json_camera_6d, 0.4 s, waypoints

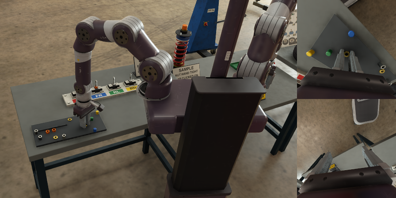R 531 -66 1467, -9 79 60, -99 0 -15, 94. L -305 118 1439, -9 79 60, -54 47 -70, 18. Base. Camera 1013, 9 -79 -60
{"right": {"position": [0.531, -0.066, 1.467], "rotation": [0.117, 0.609, -0.785, -0.989, -0.001, -0.149], "gripper": 0.094}, "left": {"position": [-0.305, 0.118, 1.439], "rotation": [0.838, 0.390, -0.382, -0.538, 0.470, -0.699], "gripper": 0.018}, "base": [0.000, 0.000, 0.000]}

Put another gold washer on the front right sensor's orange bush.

{"right": {"position": [0.532, -0.066, 1.468], "rotation": [0.117, 0.609, -0.784, -0.989, -0.002, -0.149], "gripper": 0.094}, "left": {"position": [-0.301, 0.078, 1.445], "rotation": [0.837, 0.391, -0.382, -0.539, 0.471, -0.698], "gripper": 0.015}, "base": [0.000, -0.001, 0.000]}
